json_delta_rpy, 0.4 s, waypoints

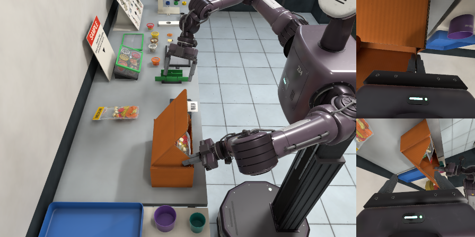R 524 -187 350, 22 53 -82, -91 42 3, 100. L 492 114 165, 88 1 -47, -2 100 -2, 2. Base. Camera 540 783 1078, -2 -70 -71, -100 1 2

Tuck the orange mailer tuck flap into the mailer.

{"right": {"position": {"x": 36.4, "y": 77.7, "z": 15.5}, "rotation": {"roll": 0.0, "pitch": -0.3, "yaw": 18.5}}, "left": {"position": {"x": 0.8, "y": 0.4, "z": -0.6}, "rotation": {"roll": -0.3, "pitch": 0.2, "yaw": 0.0}, "grip": 0.00}}
